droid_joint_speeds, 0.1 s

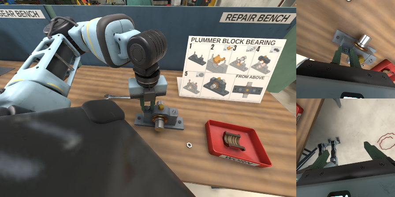R joints 45 115 18 124 130 -101 39, 310 -381 255, 0 0 -100, 0 -100 0, 110. L joints 140 60 -94 138 107 -92 133, 346 230 108, 0 0 -100, 82 -58 0, 24. Torso joints 362. Base. Head 46 47. Camera 185 58 403, 47 50 -73, 72 -69 0

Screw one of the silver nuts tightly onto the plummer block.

[0.00, 0.00, 0.00, 0.00, 0.00, 0.00, 0.00, 0.00, 0.00, 0.00, 0.00, 0.00, 0.00, 0.00, 0.00, 0.78, 0.000, 0.000, 0.000, 0.00, 0.00, 0.00]
